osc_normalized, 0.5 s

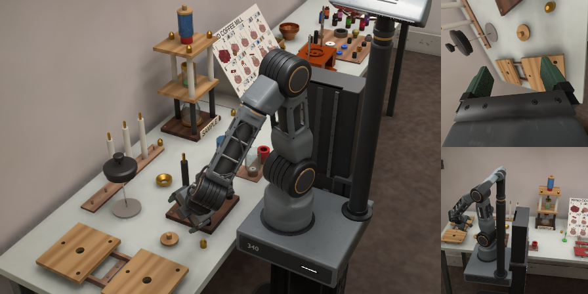R 275 -206 1018, -25 -59 -77, 18 75 -63, 89. Base. Camera 1181 471 2006, -70 -43 -57, -51 86 -3

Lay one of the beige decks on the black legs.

[0.352, 0.135, -0.203, -0.487, 0.018, 0.236, -1.00, 0.000, 0.000, 0.000]
